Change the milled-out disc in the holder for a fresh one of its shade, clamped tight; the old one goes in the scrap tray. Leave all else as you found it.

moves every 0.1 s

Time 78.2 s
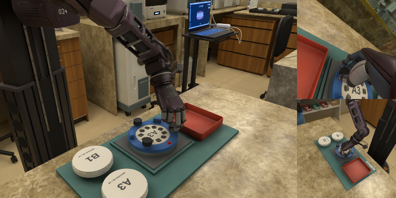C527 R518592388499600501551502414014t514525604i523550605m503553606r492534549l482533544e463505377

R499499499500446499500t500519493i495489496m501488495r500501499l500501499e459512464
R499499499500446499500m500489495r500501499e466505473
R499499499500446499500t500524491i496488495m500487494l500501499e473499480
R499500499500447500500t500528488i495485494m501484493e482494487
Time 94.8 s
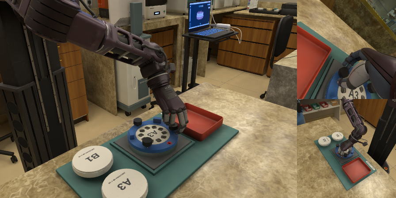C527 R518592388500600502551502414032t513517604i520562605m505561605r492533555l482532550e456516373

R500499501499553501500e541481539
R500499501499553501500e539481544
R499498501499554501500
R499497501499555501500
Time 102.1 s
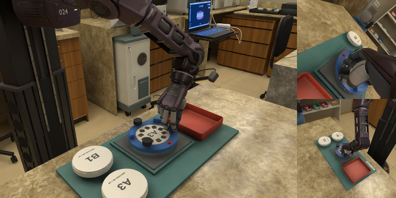C527 R519592388500600501446501416015t514526604i522551604m504554604r492534552l483533547e477508400

R497499500500453500500t504539477i495482492m500480490r500500498l500500498e487483470
R498499500500447500500t503534483i496486495m500484493r500500498l500500498e481490463
R498500500500446500500t499527488i499488496m501488495r500500498e478494463
R498500500500446500500t496521492i501491497m501492497r500500498l500500498e471502459
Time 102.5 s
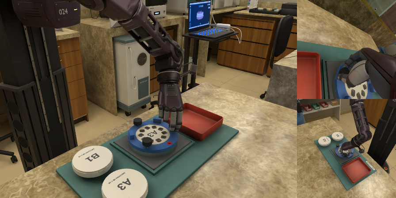C527 R518592388499600501515501401015t517525604i519553605m503553604r492534550l482534545e470502387

R499500500500446500500t495517494i500493498m502494498l500501498e462511455
R499500500501446500500t494514495i499495498m501495498r499501498e457518456
R499500499500446499500t495514496e457514462
R499500499500445499500t497518494i498493498m500492497l500501500e462508470
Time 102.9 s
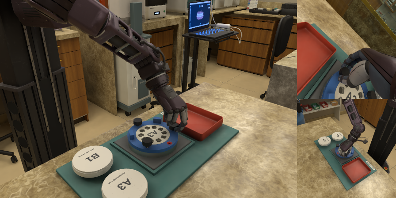C527 R518592388498600501580502440018t513523604i520553604m505554605r492534548l482534543e455508370

R499500499500446500500t499526490i498490497m500489495r500501500
R499500499500446500500t501532485i498486495m499485493e484494488
R500500499500458499500t502534484i498485494m499484493r500501500
R500499499500478498500t502532484r500501499
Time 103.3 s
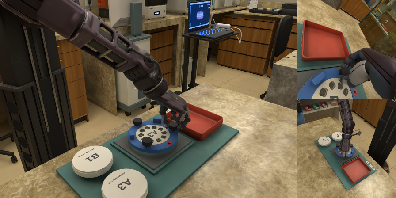C527 R518592388498600500600502507016t513525604i521552605m504554604r492535548l482535543e448505365

Rt501532485
R501499499500499500500t501529487i496487495m501486493
Rt500527488i497488496m501487494
Rt499525490i497490496m501488495
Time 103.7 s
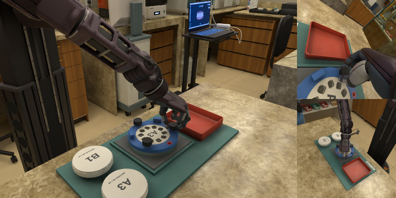C527 R518592388499600500599501513016t513524604i520553605m504554604r492536547l482535543e448504365

Rt499518494i498492498m500492497
Rt500506498i499497499m500497499
Rt500499500i500501500m500501500
Rt500497500i500503500m500503500
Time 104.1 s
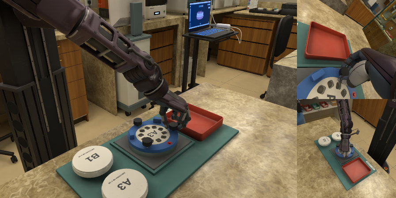C527 R518592388499600500599501513020t513522604i520554605m505555605r492536547l482535543e448504365

Rt499496500i500505500m500505500
Rt499493500i500508500m500507500r500500503l500498502
Rt499495500m500504500r500499503l500499502
Rt500498500i500503500r500498506l500498505
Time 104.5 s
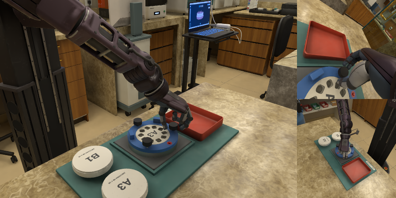C527 R518592388499600500599501513033t512516604i520562605m505561605r492535550l482534545e448504365

R499500502500503500500m501500500r500499504
R499501502500521501500r500500503l500500503
R499500501500541500500r500500502l501500501
R500498500499552499500l501500501e502526506
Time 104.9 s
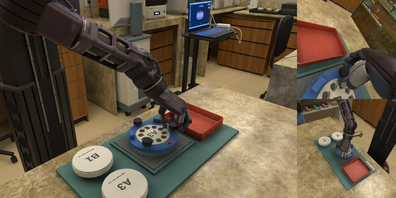C527 R518592388498600501597502474032t513517604i520562605m506561605r492534554l482533549e446511364

R501498501499554499500r500500502
R501499502499553500500l500500501
R500500502500553500500r500500501l500500501e531504525
R499500502500553500500e538489530
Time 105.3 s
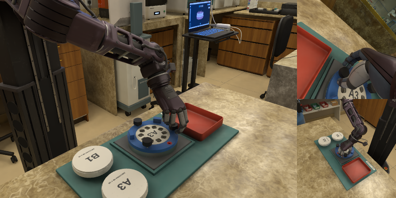C527 R518592388500600502551502414032t513517604i520562605m506561605r492534555l482533550e454517371

R499499501499554500500e543482537
R499499501499554501500e540480541
R500498501499554501500
R500498501499553501500
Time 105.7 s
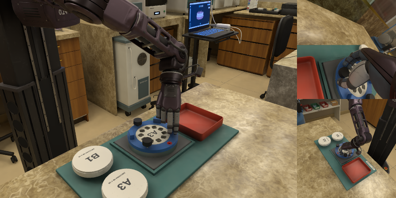C527 R518592388500600501476501403032t513517604i520562605m506561605r492534555l482533550e470510387

R500498501499550500500
R502497501500532499500
R502497502500512499500
hold
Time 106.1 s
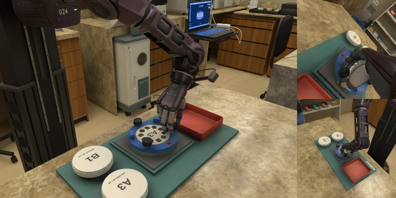C527 R518592388501600501441501419032t513517604i520562605m506561605r492534555l482533550e476509399

hold
hold
Rt500505500i500491500m500496500
hold
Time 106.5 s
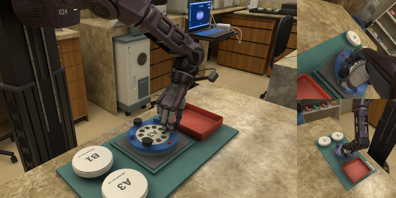C527 R518592388501600501441501419027t513519604i520558605m506559605r492534555l482533550e477509400

Ri500495500m500496500e502498503
Rt500504500i499497500m500496500
R499499501t500504500m500496500
Rt501508498i499495499m500497499
Rt502526490i498487495m499489495r500500498l500500498
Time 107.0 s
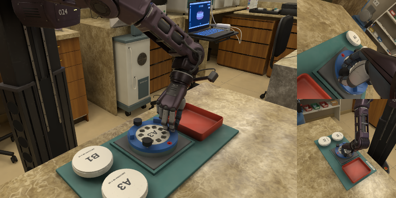C527 R518592388501600501441501419019t513523604i520554605m506555605r492534555l482533550e477508400

Rt505540478i497479491m499482490
R499499501500488500500t505540477i497479490m499482490r500500497l501500498
R498499501500468501500t506541475i497478490m498481490l501501498e494484484
R498499500500453500500t505539477i497479491r500500498e487486470
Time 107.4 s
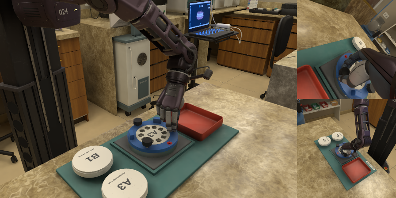C527 R518592388500600501468501405017t513524604i520552605m510554604r492534552l483533547e476505397

R499499500500448500500t504536480i497481492m496484492r500500498l500500498e482490465
R499499500500447500500t503531485i497485494m495487494r500500498l500500498e478492464
R499499501500446500500t502525490i498489496m496490496r500500498e472502460
R498499501500446500500t501520492i500490496m498493497r500500498l500500498e464511456
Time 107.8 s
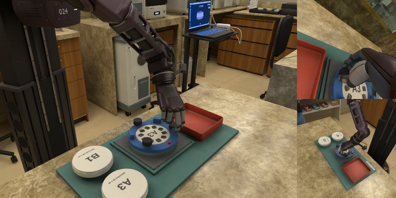C527 R518592388499600501543502410017t514524604i519553605m505554604r492534550l482534545e467503382

R498499501500446499500t500518494i500491497m499494498r500500498e457518456
R499499500500447499500t499516495l500501498e458513463
R499499499500446500500t499522491i498487495m500490496r500501499l500501499e463507471
R499499499500446500500t499526489i497486495m500489495
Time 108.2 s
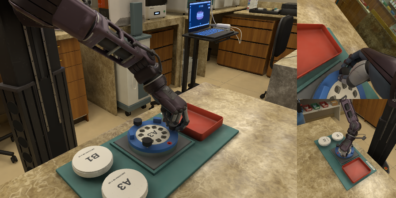C527 R518592388498600501594502466017t515525604i520553605m505554604r492535548l482534543e451508367

R499499500500446500500t499528487i497485494m500487494r499501499l500501500e484494488
R500499499500458499500t500533484i497482493m500485493
R500498499500478499500t501534482i497481492m500484492r500501499
Rr500501499
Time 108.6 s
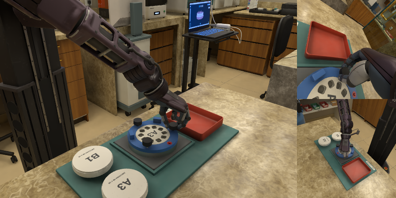C527 R518592388498600500599502513016t515525604i519553605m506554604r492535547l482535543e449504365

Rt500532484i498482493m499485493
Rt500530485i499483493m498486494
Rt499523491i499487496m499489496
Rt500508498i498496499m500496499
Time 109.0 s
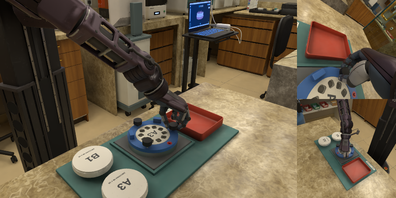C527 R518592388498600500599502513016t514525604i521552605m505555605r492536547l482535543e449504365

Rt501499500i499502500m501501500
Rt501497500i498504500m501503500
R500499499t500496500i498505500m501505500
Rt498493500i498507500m500507500r500499504l500498502
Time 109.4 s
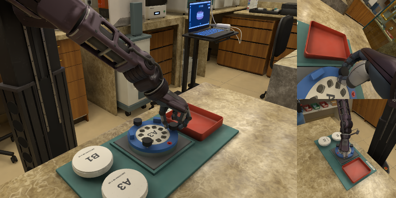C527 R518592388498600500599502513025t515521604i519558605m506559605r492536547l482535543e449503365

Ri499507500m499503500r500499503l500499502
Rt498497500i501503500m499501500r500498506l500498504
R500500502500504500500r500499504
R499500502500521500500r500500503l500500502
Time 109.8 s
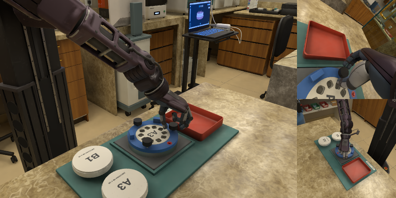C527 R518592388498600500600502507033t513517604i520562605m505561605r492534553l482533547e448504365

R499500501500541500500r500500502l501500501
R500498500500552499500r500500502l501500501
R500498501499554499500l500500501e513520513
R500499502499553500500l500500501
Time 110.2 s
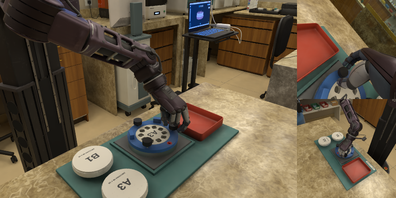C527 R518591388499600501580502439032t513517604i520562605m505561605r492534555l482533548e448515366

R500500502500553500500l500500501e531504525
R499501502500554500500l500500501e539490531
R500500501499554500500e544481538
R500499501499553501500l500500501e540479541
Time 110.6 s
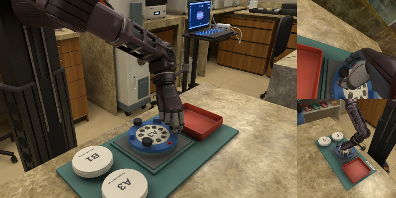C527 R518592388500600502514502401032t513517604i520562605m505561605r492534555l482533549e463513379

R500498501499553501500
R499498501499554501500
R500498502499551500500
R502497502499531499500
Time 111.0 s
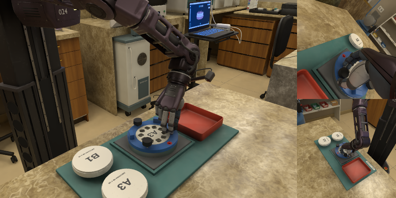C527 R518592388501600501445501417032t513517604i520562605m505561605r492534555l482533550e475509397

R502497502500512499500
hold
hold
hold
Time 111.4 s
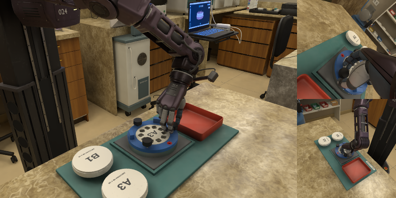C527 R518591388501600501441502419032t513517604i520562605m505561605r492534555l482533550e477509399

Rt500504500i500496500m500496500
hold
Rt500504500i500496500m500496500
Rt500504500i500496500m500496500
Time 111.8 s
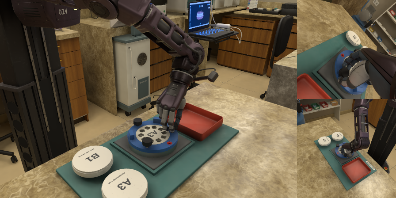C527 R518592388501600501441501419024t513521604i520558605m505557605r492534555l482533550e477509400

Ri500496500m500496500
Rt500499500i500496500m500496500
Rt501519494i499492498m500492497r500500499l501500499
Rt504534484i498485494m499485492r500500497l501500498
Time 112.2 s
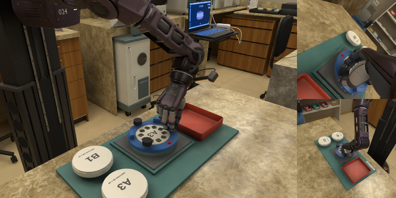C527 R518592388501600501441502419018t513523604i520553605m505554605r492534555l482533549e477509399

R500499501500488500500t504533485m499486493e501489499
R499499500500468501500t504534483i497485493m499485492l501500498e496482487
R498499500500453500500t504532484i497485494r500500498l500500498e487485470
R499499500500448500500t504535482i497484493m500484492r500500498e482489465
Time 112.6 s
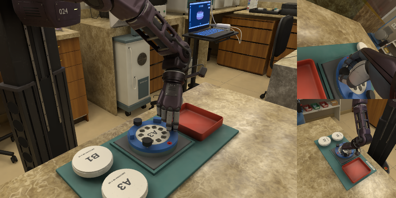C527 R518592388500600501486501401016t514525604i519553604m504553604r492534552l482533547e474504394

R499499500500446500500t503536480i498482492r500500498l500500498e479494464
R499499500500446500500t503537479m500483491r500500498e471502459
R499499500500446499500t502534481i498483493m500485492r500500498l500501498e462511454
R499499500501447499500t502532484i497484494m501486493r500500498e458518457
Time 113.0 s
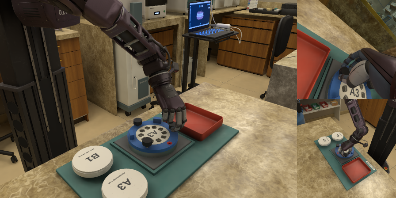C527 R518592388499600501559502420015t515525603i521553604m502552603r492534549l482534545e463504378

R500499499500447499500t501530486i497485494m503489495r500501498l500501498e459515464
R500499499500446499500t500528487i497486494e463508471
R500499500500446500500t500526488i497487495m501490495l500501499
R500500501500446500500t499524490i497488496m501490496r500501499e483494488
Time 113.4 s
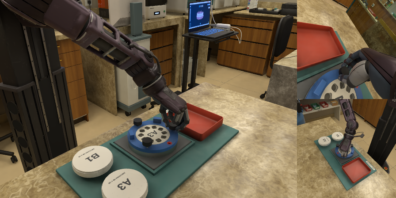C527 R518592388498600500599502484016t514525603i521554604m504554604r492535548l482535543e449507366

R500499500500457499500
R501499500500478498500t500526489i497486495m500488495
hold
hold
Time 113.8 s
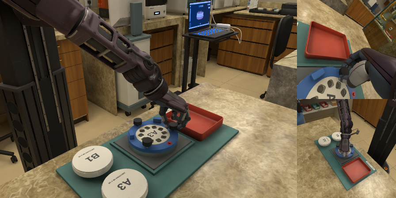C527 R518592388499600500599501513017t513524604i520554605m505554604r492536547l482535543e448504365

Rt501521492i498489496m500491496r500501500
Rt500507498i500496499m500497499r500501500
Rt500499500i500501500m500501500r500499500
Rt500497500i500503500m500503500r500499500
Rt500496500i500505500m500505500
Rt499494500i500507500m501507500r500500503l501498502
Ri500505501m501505501r500499503l501498503
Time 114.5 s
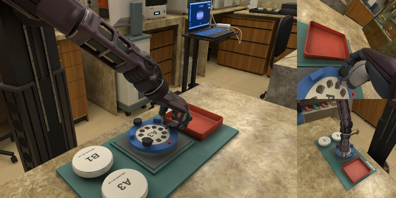C527 R518592388499600500599501513027t513520604i520559605m505559604r492535548l482535543e448504365

Rr500499506l500499504
R499500502500503500500t500499501l500499503
R499500502500521501500
R499500501500541501500r500500502l500500501
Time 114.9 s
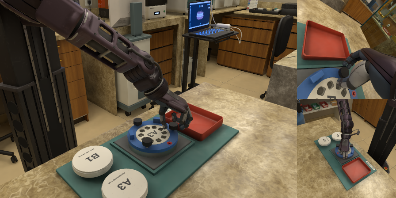C527 R518592388498600500600502501033t513516605i520562606m506562605r492534553l482533548e447507364

R499499500500551500500t500501500l500500501e501526505
R500498501499554499500r499500502l500500501
R501499502499554499500l500500502e522515519
R500500502499554500500e531504525
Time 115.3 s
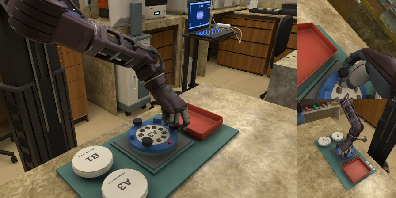C527 R518591388499600501573502432032t513517605i520562606m506562605r491534555l482533549e451516369

R499500502500554500500e539491531
R499499501499553500500e541482536
R500499501499553501500e541479542
R499499501499553501500e538482546
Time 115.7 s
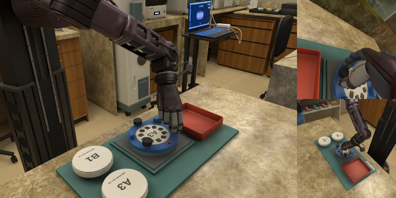C527 R518592388500600502505502400032t513517605i520562606m506562605r491534556l482533550e467511383

R499498501499554501500
R500497501499551500500
R502497502500533499500
hold
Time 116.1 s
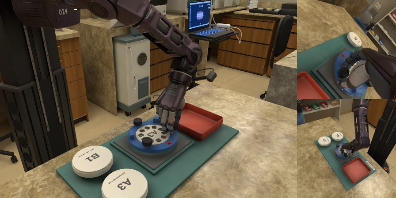C527 R518592388501600501442501418032t513517605i520562606m506562605r491534556l482533550e476509399

hold
hold
hold
Rt500505500i500494500m500495500
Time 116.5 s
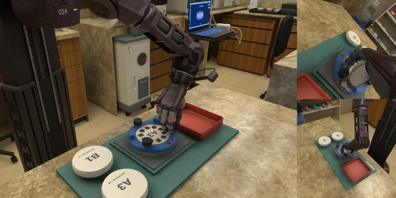C527 R518591388501600501441501419032t513517605i520562606m506562605r491534556l482533550e477509400

hold
Rt500505500i500493500m500495500
Rt500505500i500495500m500495500
Rt500506499i499496499m500498499
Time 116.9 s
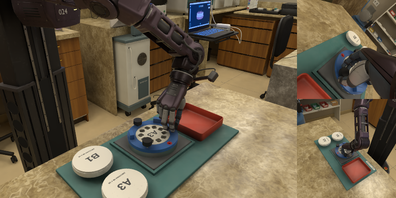C527 R518591388501600501442501419021t513522605i520555606m506555605r491534556l482533550e477509400

Rt502526490i498487495m499489495r500500498l501500499
R500500501500497500500t505541477i497479490m499481490l501500498e501496502
R499499500500479500500t506541475i497479490m499481490r500500497
R498499500500459500500t505540477i495480491m498480490l501500498e492481478
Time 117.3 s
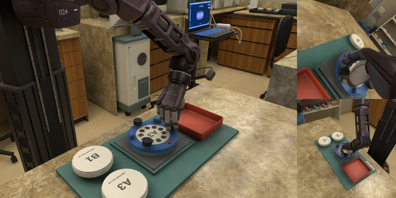C527 R518592388500600501459501409014t512525604i525549603m510555604r491534553l482533548e477506399

R499499499500448500500t506537480i493485494r500500498l501500498e483487465
R499499499500446500500t507532485i492491497m495484494r500500498e479489463
R498499500500446499500t506525490i493494498m498487495r500500498l500500498e474497460
R498499500500446500500t505518493i496495498m499492497r500500498l500500498e467508456
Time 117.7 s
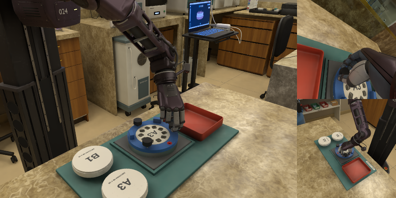C527 R518592388499600501533501406016t515524604i521552605m505554605r491534551l482533546e469502385

R499500500500446500500t501514496i498495499m500495498r500500498e460516455
R499499500500446499500t498510498i498496499m500496499r500500498l500501498e455517458
R499499500500446499500t497511497i498495498r500501498e460512467
R500500499500445500500t497513496i498493498m501495498
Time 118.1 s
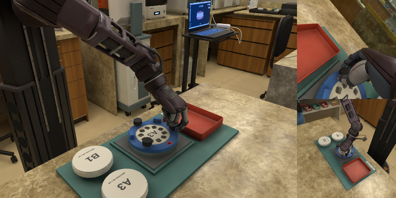C527 R518592388498600501590502456017t516524605i520553605m504554605r492534549l482534544e453508369

R499500500500445500500t497513496i499493498r500501499l500501499e476498483
R499500500500449500500t497518494i498491498m500493497r500501499e488493491
R500499499500468499500t498524491i498488496m500489496
Rt499525490i497487495m500488495r500501499
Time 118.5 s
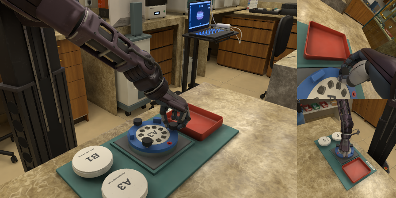C527 R518591388498600500599502512017t515524604i520553605m505554605r492535548l482535543e448505365

R500499499500498499500
Rt499524491i498488496m500490496r500501499
Rt498523491i498489496
Rt499512496i499494498m500495498
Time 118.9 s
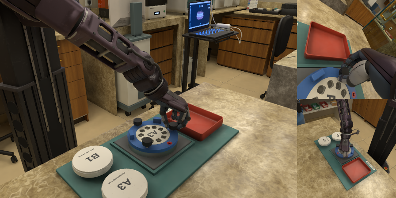C527 R518591388499600500599501513017t515524604i520553605m505554605r492536547l482535543e448505365

Rt500499500i499500500m500499500
Rt500498500i500502500m500502500r500499500
Rt500496500i499504500m500504500
Rt499494500i500507500m500508500r500499502l500500501
Rt498494500i499508500m500506500r500499503l500499504
